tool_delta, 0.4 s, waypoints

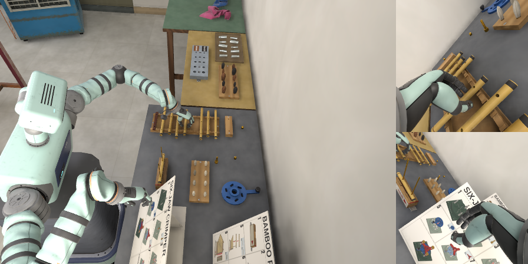R -158 824 354, 0 100 0, 98 0 22, 19, tips 12 24 104, 18 55 105, 3 56 105. L -17 1034 863, 0 100 0, -100 0 4, 19, tips 13 -24 104, 18 -55 105, 3 -55 105. Base. Camera 1063, 4 78 62, 100 -5 0

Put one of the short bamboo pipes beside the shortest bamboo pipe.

R500500500500500500501t500500500i500500500m500500500 L500500500500500500492t500496500i500504500m501504500 B500500500
